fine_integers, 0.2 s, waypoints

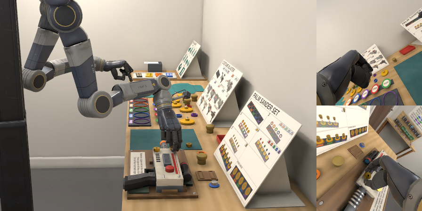R 450 -214 66, 1 0 -100, 1 -100 0, 21, tips 14 28 125, 24 63 126, 7 65 125, -10 40 66, -22 39 59. L 409 277 220, 62 -16 -76, -74 20 -64, 0, tips 21 -44 80, 17 -48 124, 6 -44 74, -10 -40 66, -22 -39 59. Base. Camera -38 -1516 614, 30 91 -27, 95 -31 1
44970,-21372,6649,31368,90,203,2078,1440,2816,12458,2409,6335,12582,666,6454,12537,-1002,4043,6587,-2153,3936,5905,40930,27662,21962,-15879,20722,-7521,0,2127,-4439,8024,1720,-4785,12436,602,-4367,7436,-981,-4010,6590,-2238,-3862,5947,0,0,0

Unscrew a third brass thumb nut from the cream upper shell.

44877,-21369,6582,31186,4188,-11,208,1648,4393,12002,2254,5573,12326,566,5747,12282,-1002,4043,6288,-2053,3936,5705,40934,27685,21957,-15878,20724,-7530,0,2090,-4426,8078,1722,-4831,12462,624,-4367,7452,-979,-4011,6581,-2238,-3869,5974,-8,4,0
